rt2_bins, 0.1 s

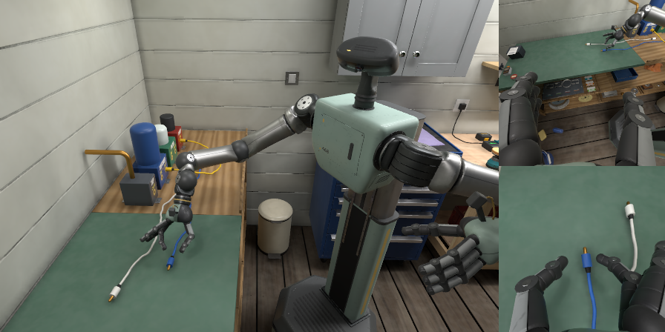R 704 -116 77, 43 52 -74, 83 -55 10, 44, tips 0 -31 145, 23 103 129, 0 30 147, -23 101 131. L 323 444 398, 70 -51 -50, -64 -75 -14, 126, tips 0 76 145, 23 -74 147, 0 -74 147, -23 -74 147. Base. Camera 818 657 840, -40 -76 -51, -89 46 1

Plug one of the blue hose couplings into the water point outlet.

0 130 126 123 128 128 128 167 128 128 128 128 128 128 128 128 128 128 128 128 128 128 128 128 128 128 0 128 128 128 128 128 128 128 128 128 128 128 128 128 128 128
